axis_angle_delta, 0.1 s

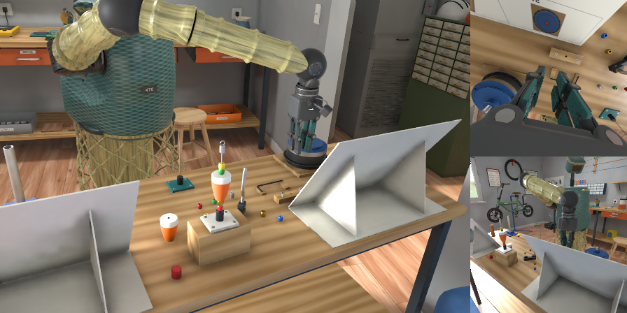R 774 203 149, 0 1 -100, -19 -98 -1, 23. Camera 1502 -578 613, -72 54 -44, 58 81 5

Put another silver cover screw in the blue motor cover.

position: 1.5 -1.2 -3.1; rotation: -0.19 -0.23 0.95 1.8
